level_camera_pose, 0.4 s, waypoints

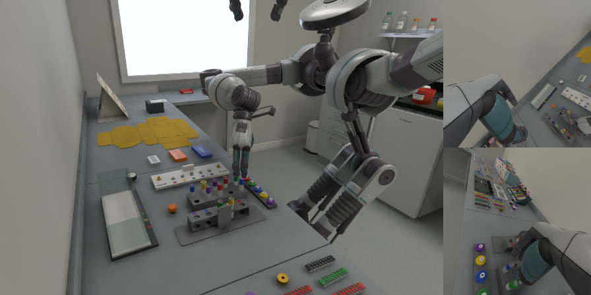R 72 434 805, -2 100 -4, -26 -5 -96, 21, tips 21 37 153, 34 78 155, 9 79 155. L 73 -39 612, 0 100 0, 99 0 16, 36, tips 21 -19 153, 22 -97 154, 8 -54 93. Base. Camera 544, 0 40 92, 100 -1 0
R518609451498600496474495404021t500500500i500500500m500500500 L518490403500600500599500516036t500500500i500500500m500500500 B500500500

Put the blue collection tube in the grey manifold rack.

R518617451499600496474496404021i500501500 L518490403500600500599500516037m500500499
